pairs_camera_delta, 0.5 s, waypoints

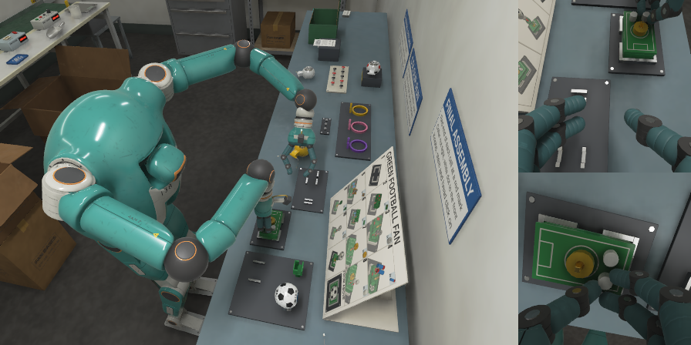R 15 163 1069, 5 69 72, 6 72 -70, 1, tips 0 -11 145, 12 12 146, -12 1 144. L 131 -5 1150, -8 98 20, -97 -12 19, 37, tips 0 28 145, 12 -26 147, -12 -27 147. Base. Camera 936, -6 -70 -72

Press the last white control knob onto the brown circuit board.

R: position x=+0 y=+0 z=+0 grip=+2 thumb thumb_x=+0 thumb_y=-2 thumb_z=+0 index index_x=+0 index_y=+1 index_z=+0 middle middle_x=+0 middle_y=+2 middle_z=+0 | L: thumb thumb_x=+0 thumb_y=+0 thumb_z=+0 index index_x=+0 index_y=+0 index_z=+0 middle middle_x=+0 middle_y=+0 middle_z=+0 | base forward=+0 left=+0 turn_left=+0.0
